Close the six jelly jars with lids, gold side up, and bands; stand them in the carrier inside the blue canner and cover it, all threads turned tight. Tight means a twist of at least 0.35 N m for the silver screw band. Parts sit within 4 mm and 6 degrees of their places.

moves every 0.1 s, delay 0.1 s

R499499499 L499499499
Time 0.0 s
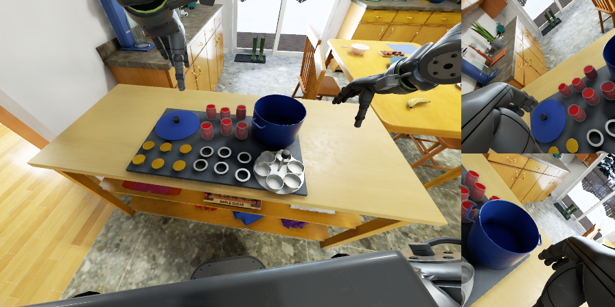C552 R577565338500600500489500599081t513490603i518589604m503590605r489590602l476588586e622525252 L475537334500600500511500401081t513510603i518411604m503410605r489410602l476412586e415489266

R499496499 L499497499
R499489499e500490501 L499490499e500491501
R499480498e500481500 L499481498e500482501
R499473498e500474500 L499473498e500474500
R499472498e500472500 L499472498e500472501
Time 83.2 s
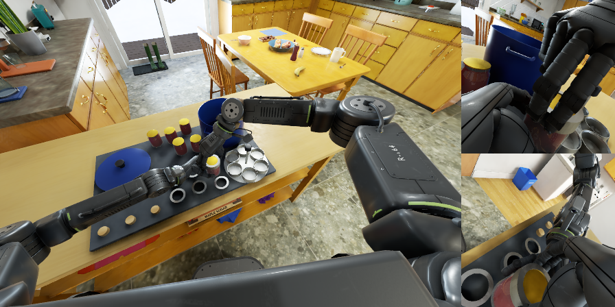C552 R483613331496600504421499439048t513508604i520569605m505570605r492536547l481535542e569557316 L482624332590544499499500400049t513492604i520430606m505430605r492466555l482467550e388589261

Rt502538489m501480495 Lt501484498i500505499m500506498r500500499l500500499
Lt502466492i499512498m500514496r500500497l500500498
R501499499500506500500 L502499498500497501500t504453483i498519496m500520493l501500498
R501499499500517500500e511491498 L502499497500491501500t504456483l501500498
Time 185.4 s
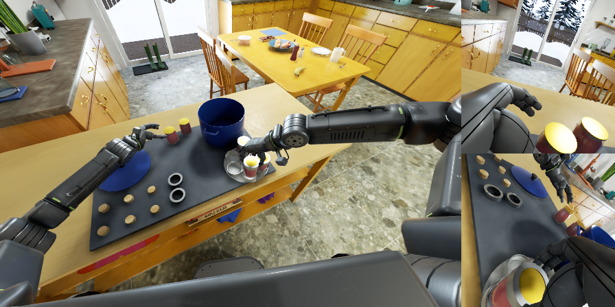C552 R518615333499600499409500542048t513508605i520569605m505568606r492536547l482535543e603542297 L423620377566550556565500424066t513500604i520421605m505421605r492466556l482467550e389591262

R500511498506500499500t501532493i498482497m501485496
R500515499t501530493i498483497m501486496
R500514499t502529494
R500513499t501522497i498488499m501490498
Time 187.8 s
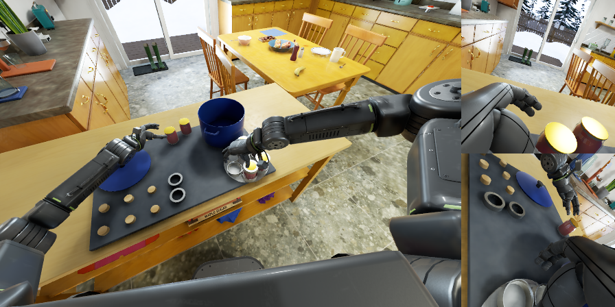C552 R500617332501600503406500534066t512500605i520578605m505578605r492534555l482533550e586543310 L423620377566550556565500424066t513500604i520421605m505421605r492466556l482467550e389591262

R427516492499489501500e432512526
R427516492499489501500
R427516492499489501500
R427516492499489501500
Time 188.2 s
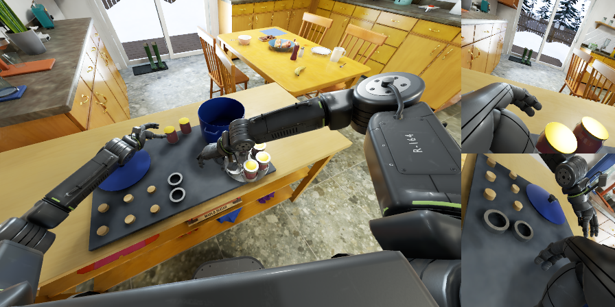C552 R477621330501600502402500522066t512500605i520578605m505578605r492534555l482533550e565546317 L423619377566550556565500424066t513500604i520421605m505421605r492466556l482467550e389590262

R428516492499489501500
R431517493499491501500e433523499
R437517493500492501500
R452517494
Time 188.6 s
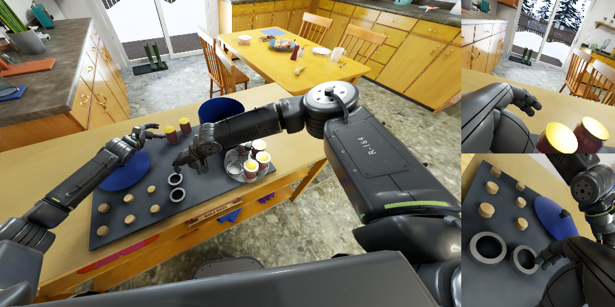C552 R456627328501600500401501511066t512500605i520578605m505578605r492534555l482533550e544553318 L423620377566550556565500424066t513500604i520421605m505421605r492466556l482467550e390590262

R468517496
R484512498
hold
hold
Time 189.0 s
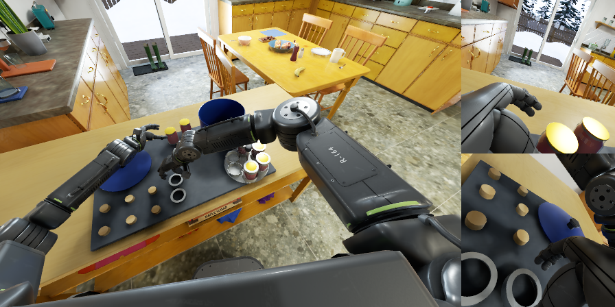C552 R445633327500600500400500508066t512500605i520578605m505578605r492534555l482533550e536559317 L423621377566550556565500424066t513500604i520421605m505421605r492466556l482467550e390591262

R500500499500500500500
hold
hold
hold
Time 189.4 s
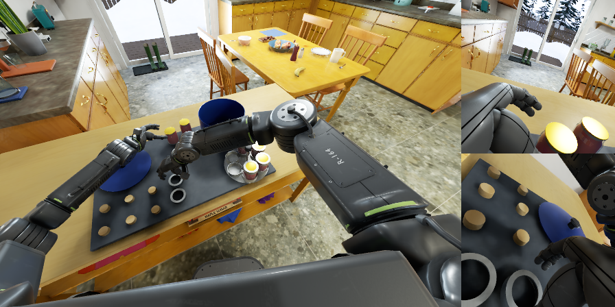C552 R445633327500600500400500508066t512500605i520578605m505578605r492534555l482533550e535560317 L423621377566550556565500424066t513500604i520421605m505421605r492466556l482467550e390591262

R502505499 L503503501
R502511499t500502500i500497500m500497500 L505508503
R502515499t500508500i500492500m500492500 L510518507
R502515499t500502500i500499500m500499500 L513526510
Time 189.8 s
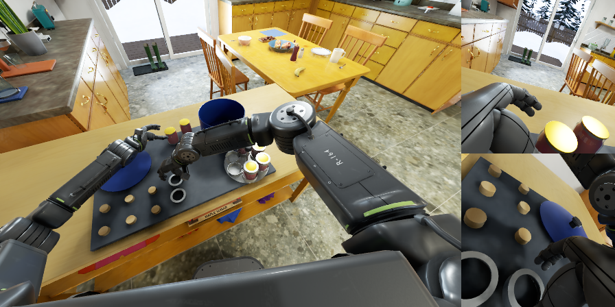C552 R445636327500600500400500508061t512502605i520575605m505576605r492534555l482533550e535561316 L424623378566550556565500424066t513500604i520421605m505421605r492466556l482467550e391592263

R502511499t501509500i500496500m500496500r500500499l500500499 L516530512
Rt500502500i500497500m500496500r500499500l501500500 L516530512t500495500i499505500m500503500
Rt500504500 L513524509t500493500i499507500m500508500
R501500499t500498500i500499500m500501500r500500501l500500501 L510517506i500507500m500511500
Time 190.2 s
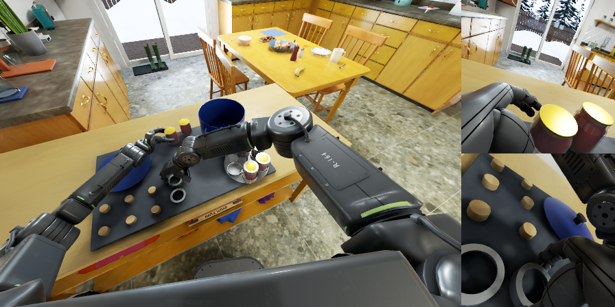C552 R445638327500600500400500508053t513506605i520571605m505572605r492533555l482533550e535563316 L429632382566550556564500424060t513497604i520425605m505424605r492466556l482467550e398597267

Rt501509500i500498500m500497500r500501500l500500499 L506509503t500494500i500506500m500505500
Rt501519498i500494500m500493499r500500498l500500498 L504504501t499495500i500505500m500505500
Rt502525496i499490499m500489498 Lt500494500i500503500m500501499
Ri499489499r500500497l501500498 Lt500486499i499506500m500506499r500500498l500500498
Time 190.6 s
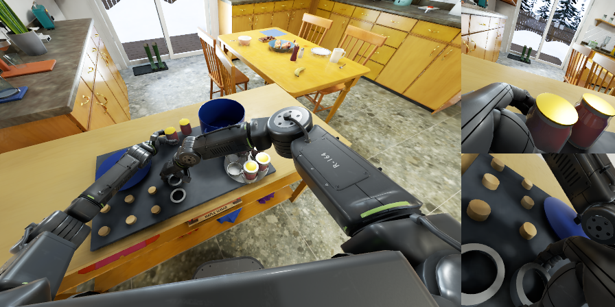C552 R445639327500600500400500508050t513509605i520571605m505572605r492534554l482533548e535563316 L430634383566550556565500424050t513492604i520430605m505430605r492466556l482467550e400598268

Rt501523496i499487499m500486497l501500498 Lt501477497i499510499m500509498
Rr500500498 Li499511499m500510498r500500497l501500498
Rr500500498l500500498 Lt501476496i499513499m500512498l501500498
Rr500500498l500500498 Lt500477496r500500498
Lt500479496i499512499m500511498r500500498l500500498
Rr500500498l500500498 Lt500481497i499510499m500509499r500500498l500500498
R502499499 Lt500483498i499509499m500508499r500500498
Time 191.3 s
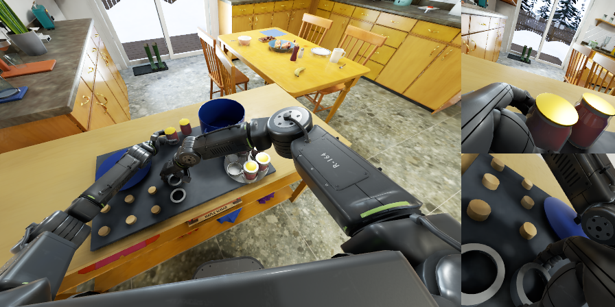C552 R445639327500600500400500508049t513509605i520571605m505572605r492534550l482533544e535563316 L430635383566550556565500424047t514491604i520431605m506431605r492466551l482467546e400598268

Lt499485498i499508499m500507499r500500498l500500498
Rr499501499l500501499 Lt499487499i499507500m500506499r500500498
Lt499488499i499506500r500499498l500499498
Lt499489499m500505499
Lt499486498i500507499m499506499
Rr500501499l500501500 Lt500484498i500508499m499507499r499499499l500499500
Lt500483498i499509499m500508499
R502496499 Lm500508499l500499500
R503490499 Lr500499499
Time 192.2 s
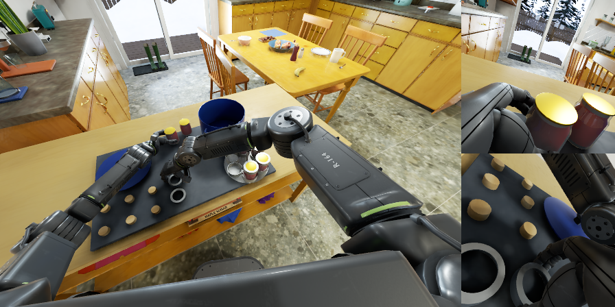C552 R445638327500600500400500508049t513509605i520571605m505572605r491535548l482535543e535563316 L430635383566550556565500424047t513491604i520431605m505431605r491465548l482465543e401598268

R509480500500497500500 L501497499t500484498
R518471501500493500500 L502492498
R527465502500487500500 L508486492500501500500
R534464503500481500500 L517479484500503500500
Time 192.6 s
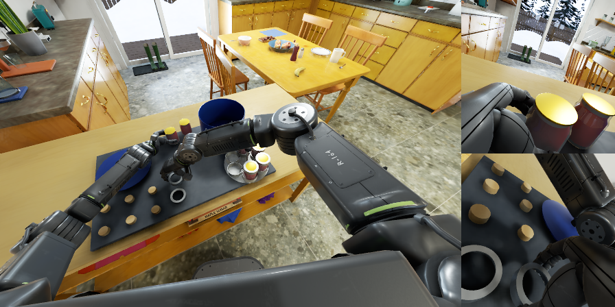C552 R448633328500600500400500504049t513509605i520571605m505572605r491535548l482535543e540560317 L430634382566550556565500424047t512491604i520431605m505431605r492464547l482465543e400598267

R538465503500477501500 L529478473500508500500e483496486
R540466502500475501500e537498502 L539481463500514500500e478491485
R541467503500475500500e534497501 L546486457500520500500t503485499i500508500m500507499e476484488
R541468503499474500500e530496500 L549490453500524500500e476479491
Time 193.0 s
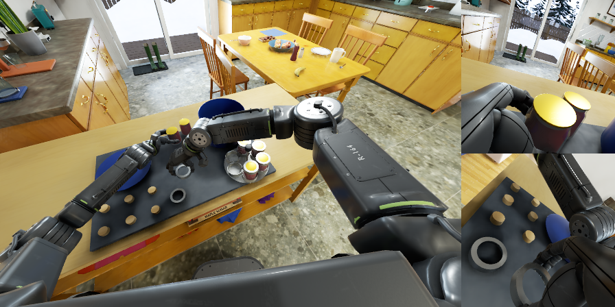C552 R459622329500600501402500482049t513509605i520571605m505572605r491535548l482535543e552557318 L438628375570550550558500419047t511491604i520431605m505430605r492464547l482465543e394596263

R541468503499474500500 L551492452500526500500t503486499e478475496
R541469503499474500500 L551493451500527499500t503485498e480473500
R542468504500475500500 L552493451500527499500t503484498i499508499m500508499e483471506
R542468504500476500500 L552493451500527499500t503483498e486469511
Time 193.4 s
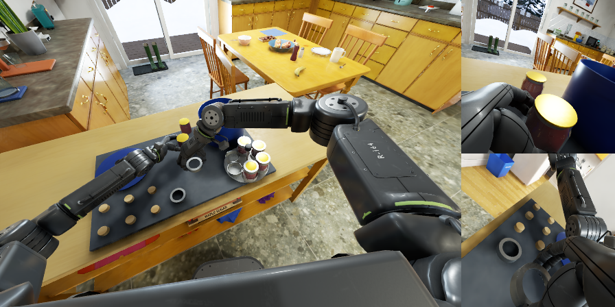C552 R471612330500600500410500456049t513509605i520571605m505572605r491535548l482535543e561556318 L454625360581550530535500406048t512491605i520431606m505430605r492464547l482465543e388590261

R538471504500480500500 L552494451500526500500e490469515
R531476503499486500500 L552494451500525500500t503484498e494471518
R522483501 L550494452499522500500e498482514
R513490500 L547494455499516500500e503500505
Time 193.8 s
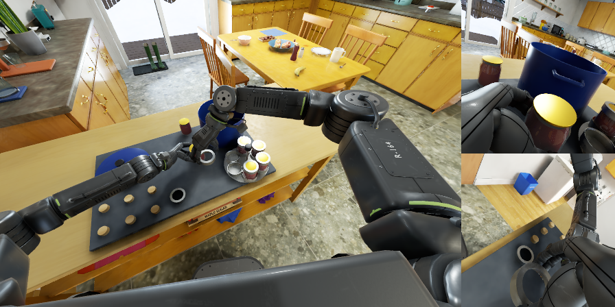C552 R482604332499600500421500439049t513509605i520571605m505572605r491535548l482535543e566553317 L469624345586550508509501400047t513491605i520431605m505431606r492464547l482465543e386582265

R506495499500498499500 L540495462e505513497
L530496471500505500500t502485498m500507498
L519497481
hold
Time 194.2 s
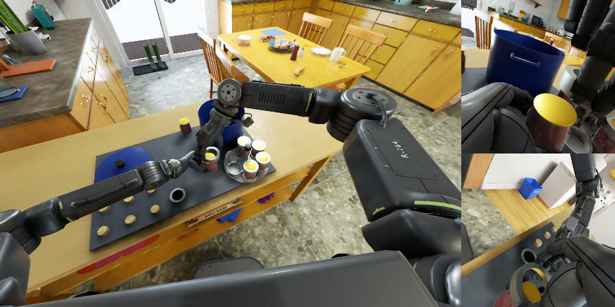C552 R484602332500600500422500437049t513509605i520571605m505572605r491535548l482535543e567552317 L481622334586550498498500400048t513491605i520431605m505431605r492464547l482465543e387586263

Lm500506499
Lt501484498
hold
hold
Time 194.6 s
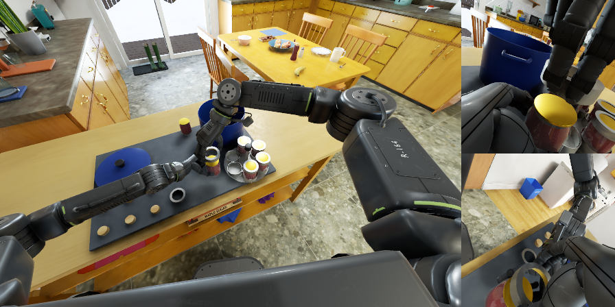C552 R484602332500600500422500437049t513509605i520571605m505572605r491535548l482535543e567552317 L482622332586550498498500400048t513491604i520431605m505431605r492464547l482465543e387587263

R501502499
R501506499 L500498499500500501500
R500513499
R500518499 L500498499499500502500
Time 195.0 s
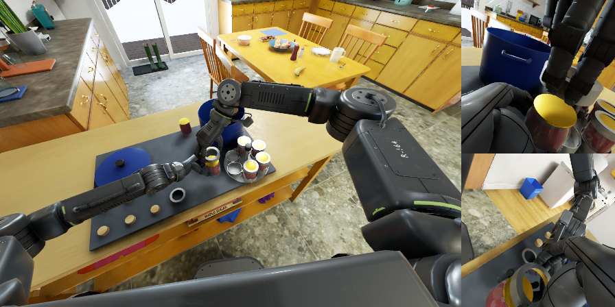C552 R484603332500600500422500437049t513509605i520571605m505572605r491535548l482535543e567553317 L482622332586551498498500400048t512491604i520431605m505431605r492464547l482465543e387587263

R500519499 Lt503485498
R500518499
R501514499
R501511499500503500500t502528494i498485498m500485497r500501499 L501499498500498500500
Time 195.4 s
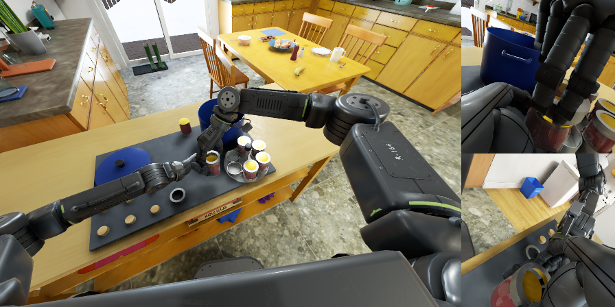C552 R484609332500600500422500437049t513509605i520571605m505572605r491535548l482535543e566557317 L482622332586552497498499400048t513491604i520431605m505431605r492464547l482465543e387586263

R501507499500518500500t504542486i498478496m499478494r500501500 L502499496500490500500
R501504498501535500500t504544483i497476495m499476493e524490495 L503499495501481500500
R501501498501552500500t505545483i497474495m499474493e531480493 L503499494501471500500
R501500498501562501500r500500499 L502498494501464500500
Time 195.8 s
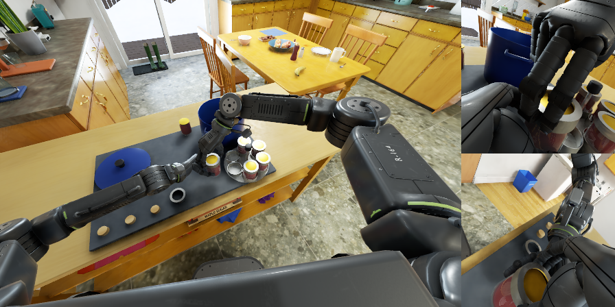C552 R484611332501600500411501454048t514510605i520570605m505571605r492536548l482535543e571555315 L483622331585552506508499400047t513490604i519430605m504430606r492464547l482465543e391596256

R500500497500565501500t503545482 L500497495501460500500
R500500496500565502500e515491496 L500497495501459500500t502485499i500511499m500510498
R499500496500565502500t500541486i499478496m500479494e507508497 L499497496501458500500t502483498i500512499m500511498e542541476
R498500498500570502500t500538488i499479497m501480495e497523501 L500498496501456500500t503483498e573546473
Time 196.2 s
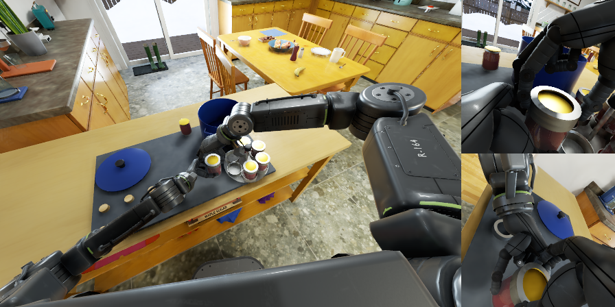C552 R484612331503600500402503520048t515510605i519570605m504571605r492536547l482535543e577549314 L483623331576553538545499411047t512490604i520430605m504430606r492464547l482465543e405614245

R498499500501576502500t500536490i499480497m501480495e480518506 L502498496501454499500i499509499m501508499e589543470
R498499501502575502500t502534491i498481497m500481496e465503510 L503500496501456499500t504482498i499507499m501506499e600540466
R499498500503568502500t503532492i498482498e455485512 L502502495500461500500t503484498i500506499m501505499e593526471
R499498500503548501500i498483497 L501502496500472500500t503485499e567514480
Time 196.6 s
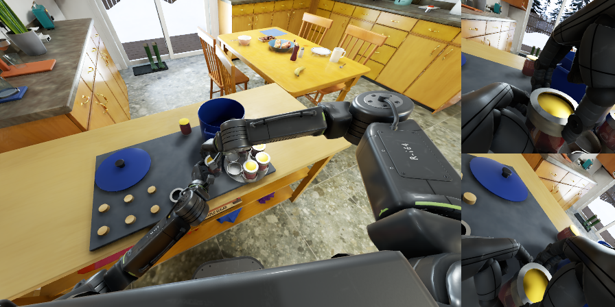C552 R483612331501600498442502581048t511510605i520570605m505572605r492536547l482535543e569552316 L483623332552552568580499439047t513492605i519432605m505432606r492464547l482465543e431625236

Rt504532492m500481496
Rt505535490i498481497m500480495e486493502 Lt502486499i499505500m500505499
Rt505539487i497479496m500478494 Lt502483498i499506500
Rt505540487 Lt502481497i499508499m499507498
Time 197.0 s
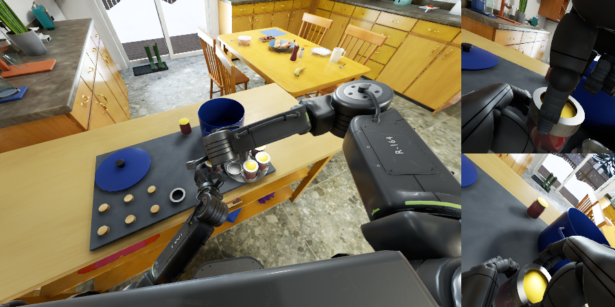C552 R483612332500600500470500596048t512509605i521570605m506571605r492536547l482535543e563549318 L483623331539552576590499455048t513492605i520432605m505431605r492464547l482465543e441627233

R500498499500501500500t505541486i497478496m499477494 Lt502479497i499509499m499508498
Lt502481498
Lt502483498i499508499m500507499
Rt505540487i498479496m500478494 L500501499t501487499i499506500m500505500
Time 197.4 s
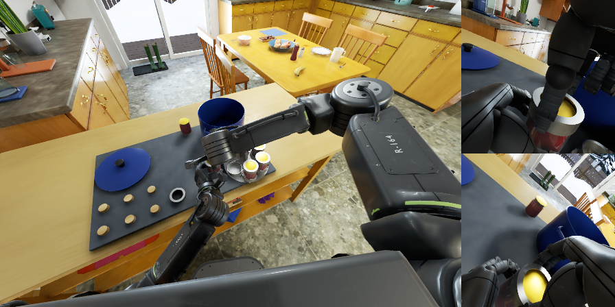C552 R483612332500600500471500596048t512510605i520570605m505571605r492536547l482535543e563548318 L483623331538552576590499456047t513491605i520432605m505431605r492464547l482465543e441627233

R501498499500499500500e500493500 Lt500496500i500502500m500502500
R501498499500496500500t504539488m500479494e500491499 L500501499501502500500t500501500i500499500m500499500
R500497498500485500500t503537489i498480497e510489498 L499500498504509498500t500501500i500499500e480497496
R500498498500471500500m500480495 L498501497507517497500t500501500i500498500m500498500
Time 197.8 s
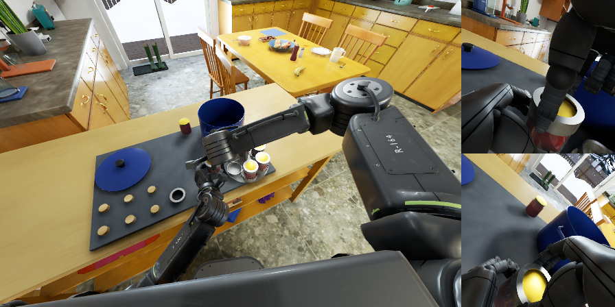C552 R483612332500600500469500595048t513509605i520570605m505571605r492536547l482535543e563547318 L483624331539552576589499455050t514493605i520430605m505430605r492464547l482465543e440627233

R500497498500456500500i498481497 L497500498507526497500t499502500i500498500m500498500
R501499498500445500500e530486492 L497500499505532497500t499505500i500494500m500494500r500501501l500501501e432483507
R502499498500439500500 L496500501502536498500r500502503l500501503
R502499498500437500500 L496499502500537499500r500502505
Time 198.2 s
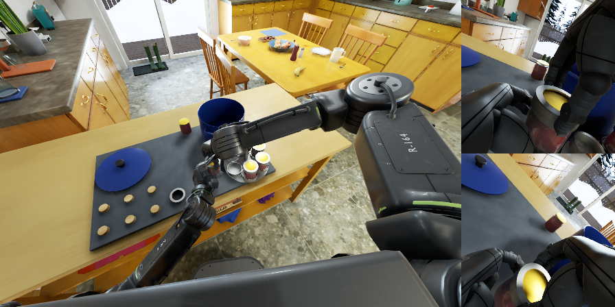C552 R483612331501600499431501573048t513509605i520570605m506571605r492536547l482535543e571543316 L483624331559546567575500433057t513496605i520426605m505426605r492465548l482465543e422623234

R501497500500439501500 L496499502500536500500l501502503
R500496502500442502500e504502499 L496498502500534500500l501501504
R499495502501446503500 L496498502500532500500r500500502
R500496501500449503500 L497499503500530500500m500501500r500500504l500500503
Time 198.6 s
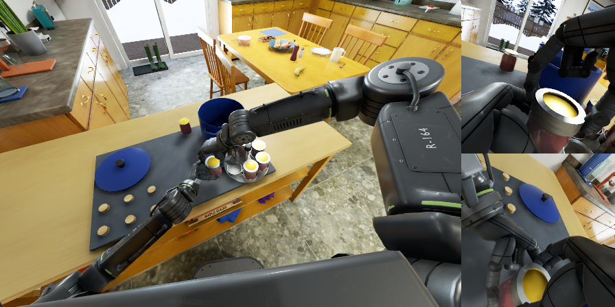C552 R484612331503600500401503517048t513509605i520570605m506571605r492536547l482535543e573541315 L483624331580545540545501411062t513498605i520424605m505423605r492466552l482467548e403612242

R500497499500459503500 L497498503500524500500t500495500i500505500m500505500r500500503
R500497498499472503500
R500497498500485502500 L497498500500508500500m500505500
Lt500496500i500504500m500505500
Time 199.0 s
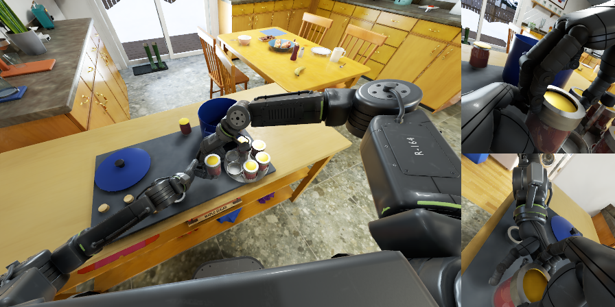C552 R484612331500600500403500476048t513509605i520570605m506571605r492536547l482535543e573549315 L483624331587545520523500403054t513495605i520428605m505428605r492466555l482467550e394603249

R501498498500506500500 L501499498500497500500t500496500
R500499499500521500500e504481498 L502500497500488500500t500499500i499500500m500501500
R500500499500536499500 L503500496500480500500t500482498i499508499m500508498r500500499l500500499e530532476
R500499498500547500500e499461497 L503499495500473500500t502466492i498517497m500516495r500500497l500500498e541539469
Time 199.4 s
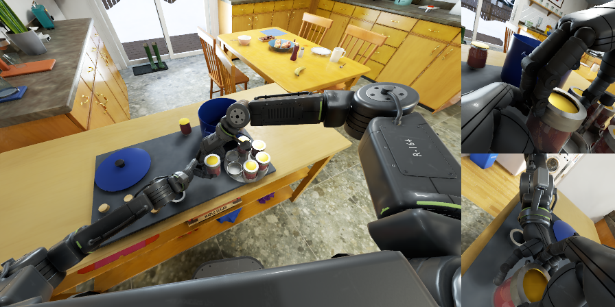C552 R484612331500600500401500484048t513509605i520570605m506571605r492536547l482535543e574545315 L483624331586545524526500404051t513493605i520429605m505430605r492466555l482467550e397607246

R501499497500553500500e502477497 L502499495500469500500t504458487i498523496m500521494l501500498
R500499497500558501500 L502499495500465500500t503465490i499520497m500519495l501500498
R499499499500562501500 L501499495500462500500t503470492i499517497m500517496r500500498l501499498
R498498501501566502500 L501498496500461500500t502476496i499512499m499512498r500500498
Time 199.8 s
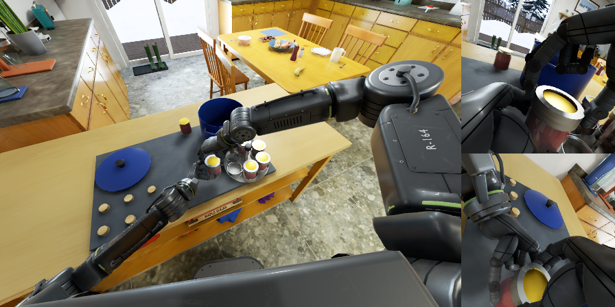C552 R484612331502600499407502537048t513509605i520570605m506571605r492536547l482535543e574541315 L483624331574546549555500416046t512491605i520432605m506432605r492466553l483467548e413619237

R498497502502566502500 L502498496501461500500t502482497i499508499m499508498r500500498l500500498
R498497501502561502500e468513509 L503498496501464500500t502486499i500505500m500505500r500500498l500500498e574516482
R499497501502551501500e463498507 L503498496501470500500t502492500i500503500m500504500l500500499
R499498500502534500500e470489505 Lt501498500i500501500m500502500r500500501l500500501e539504495
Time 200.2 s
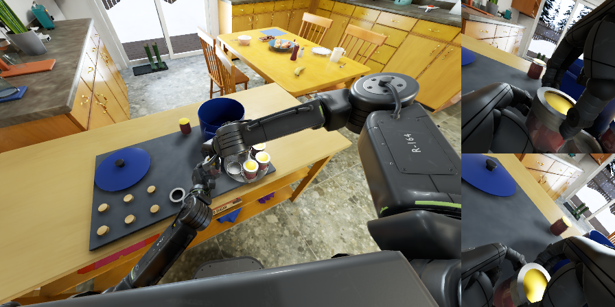C552 R483612331500600499450501587048t513509605i520570605m506571605r492536547l482535543e566545317 L483624331550546574583501444048t511492604i520432605m505431605r492466550l482467545e436626230

R500498500502514500500 L501499498500493500500t500501500i499500500m500501500
R500498500501491500500e504488499 L499499499500506499500t500501500i499500500m500500499
R501499500501471500500 L498500499500517500500t500502500i500499500m500499500e465494504
R501499499500454500500 L498500500500527500500t500502500i500498500m500498500
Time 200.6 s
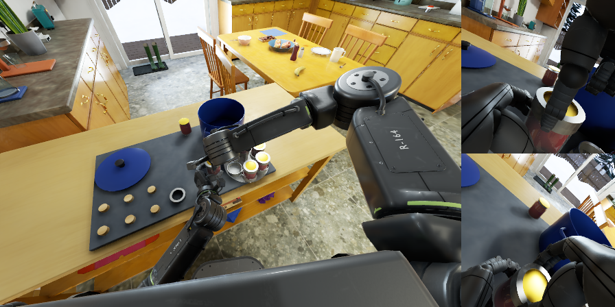C552 R483613331500600500463500593048t513509605i520570605m506571605r492536547l482535543e564542317 L483624331544545578587500451051t512494605i520430606m505430605r492466551l482467547e437626229

R501499498500444500500e527482491 L497500501500533500500t500507500i500494500m500493500r500500501l500500501
R501498498500439500500 L497499502500536500500t501506500i500492500m500491500r500500502
R501497498500438500500 L496499502500536500500t501503500i500495500m500494500l500500501
R501496500500443501500e501480496 L496498502500533500500m500499500r500500502l500500501
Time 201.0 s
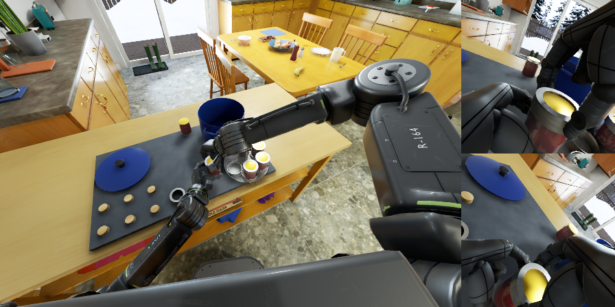C552 R483613331502600499418502558048t513509605i520570605m506571605r492536547l482535543e570536315 L483624331567546559566501425064t512499605i520423606m505423605r492467553l482467547e416621235

R500494502501449503500e506509500 L496498502500530500500i500501500r500500502l500500501
R499495503501454503500e511535503 L497498502500528499500t500499500l500500501
R500496501500455503500e509546504 L498499503499527500500l500500501
R501497499500458502500 L498499503499525500500t500497500i500502500m500504500r500500501l501500502
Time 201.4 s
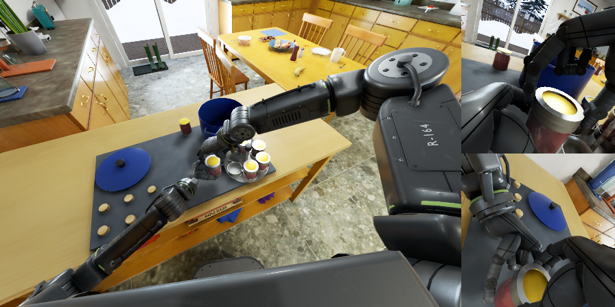C552 R484613331502600500400502507048t513509605i520570605m506571605r492536547l482535543e573541315 L483624331582545535539501408063t512499605i520423606m505423605r492467555l482467549e401611244

R501497498499468502500 L497499502500518500500t500496500i500503500m500505500
R500498497500480502500 Lt500496500i500503500m500505500
Lt500496500i500504500m500505500
L499499499500502500500t500496500i500504500m500504500
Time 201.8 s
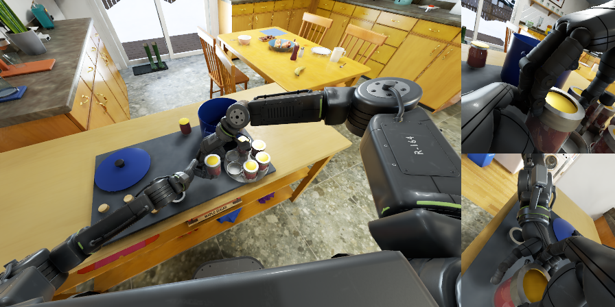C552 R484612331500600500403500474048t513509605i520570605m506571605r492536547l482535543e573548315 L483624331587545519521500402055t513495605i520426606m505428605r492467555l483467550e394603249

R501498499 Lt500496500i500504500
Lt500498500i500501500m500501500
Rt502538489 Lt501481498i499508499m500510498r500499499l500500499
Lt502464491i499516497m499518495r500500497l500500498
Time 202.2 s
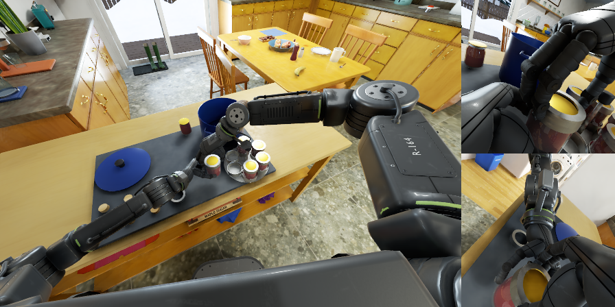C552 R484612331500600500404500473048t513509605i520570605m506571605r492536547l482535543e573548315 L482624331587545518520500402051t513493605i520429606m505430605r492467556l483467550e393602250

Lt503457486i498521496m499522493
Lt502463489i499517497m499519494l500500498
R500498499500504500500 L501499498500498500500t502468492i499516498m500517496r500500498l500500498
R500499499500516500500 L501499497500491500500t501477496i499512499m500513498r500500498
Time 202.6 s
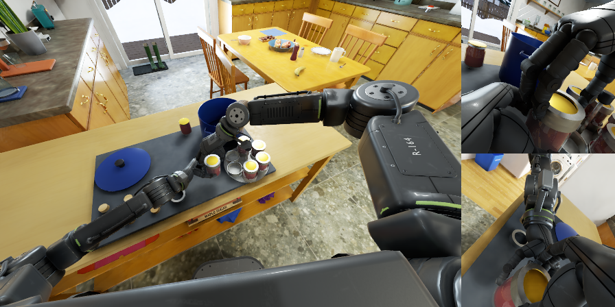C552 R484612331500600500404500473048t512509605i520570605m506571606r492536547l482535543e573548315 L482624331587545518520500402046t513490605i520431605m505431605r492467553l482467548e393602250

R500499499500530499500 L502499496500483500500t500483498i499508500m500510499r500500498l500500498
R500499499500541499500 L503499495500476500500t499488499i499506500m500508499r500500498e537537470
R501498498500546500500e494461497 L502499495501472500500t499492499i500505500m500507499r500500498l500500498
R500499497500550501500e501484498 L502499495501469500500t499495500i500504500m500506499
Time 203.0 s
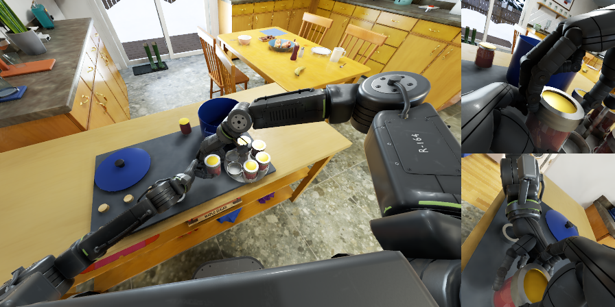C552 R484613331502600500400502502048t512509605i520570605m506571606r492536547l482535543e572538315 L483624331583546532536500407048t513490605i519429606m505430606r492467550l482467546e402612242

R499499497500556501500 L502499495501466500500r499499499l500499499
R499498499500562502500 L503499495500463500500t500490499i500506499m500508498
R498497502502567502500 L503498496500461500500t501481498i500508499m500510498
R498496502502565502500t505537489i498481497e473517508 L502498495500462500500t503470494i499512498m500514496r500499499e580522477
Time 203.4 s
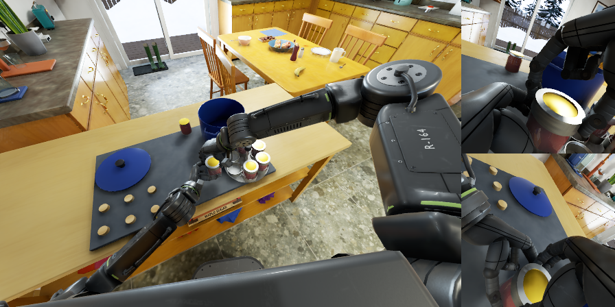C552 R484613331502600498417503556048t511509605i520570605m506571605r492536547l482535543e572542315 L483624331567546558565500424048t512493605i520432605m505432605r491466549l482466545e422623232

R498497502502560502500e462502508 L502498495500465500500t503469493i499513498m500515496l500500499e573514484
R498498501502546501500e463490506 L502498496501473500500t501484498i499506499m500508498e555508491
Lt500501500i500499500m499500500r500501501l500500501e534504496
R500498500501506500500 L501499499501496500500t500502500m499499500r500501501l500500501
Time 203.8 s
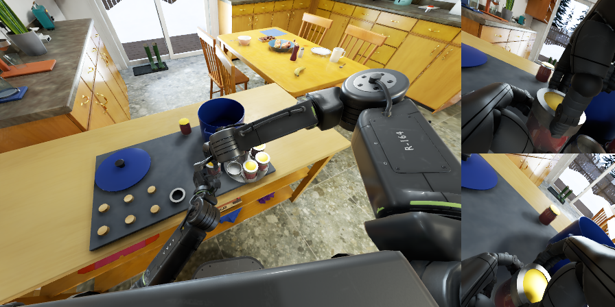C552 R483613331500600499463501593048t513509605i520570605m506571606r492536547l482535543e562542318 L483624331544546577587500451048t512491604i520431605m506431605r492465548l482466544e441627228

R500498500501484500500 L499499499500509500500t500503500i500499500m500499500
R501498499501465500500e522492495 L498500500500520500500t500503500i500499500m500499500
R501498498501451500500 L497500501500529500500t500504500i500498500m500498500
R501499497500442499500 L497499502500534499500t500505500i500493500m500493500r500500502l500500501e429483519
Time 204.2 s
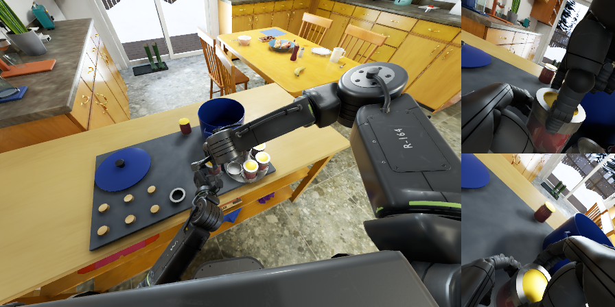C552 R483613331500600500449500586048t513509605i520570605m506571605r492536547l482535543e566540316 L483624331550546574583501444053t512495604i520429605m505429605r492466549l481466545e433626229

R501499497499439500500 L497499502500536499500t501503500i500494500l500500502
R501498498499440501500 L496498502500535500500t501501500i500496500r500499504l501502503
R500496501500447502500e499480496 L496498502500531500500m500499500r500500503
R499494503501453503500e508511500 L496498502500528500500r500500503l501501502
